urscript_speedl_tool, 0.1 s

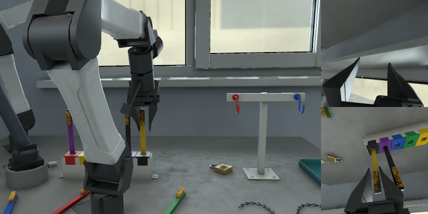R -44 170 718, 4 90 43, -100 0 8, 24. L -309 16 1122, 40 85 32, -71 7 70, 75. Camera 308, 0 16 99, 100 1 0

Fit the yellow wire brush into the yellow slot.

speedl(in_tool([-0.003, 0.006, 0.001, -0.02, 0.00, 0.01]), a=5) # right
rq_move(250) # right
speedl(in_tool([0.000, 0.000, 0.000, 0.00, 0.00, 0.00]), a=5) # left
rq_move(0) # left
